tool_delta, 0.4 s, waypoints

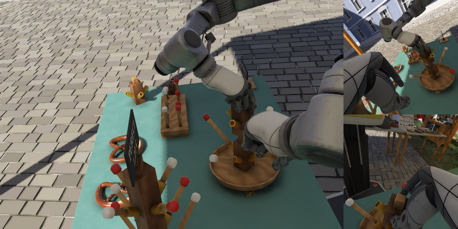R 127 524 809, 25 93 26, 71 0 -70, 25, tips 14 21 134, 17 75 136, 7 49 68, -12 47 60. L 128 450 513, 0 96 30, 50 26 -83, 12, tips 15 -31 134, 16 -71 136, 7 -47 80, -11 -44 71. Base. Camera 772, -7 54 84, 99 13 0

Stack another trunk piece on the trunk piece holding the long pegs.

R498501507500500500485t502522495i503479494m500500500r500500500 L500500500500500500501t500500500i500500500m500500500r500500500 B500501500
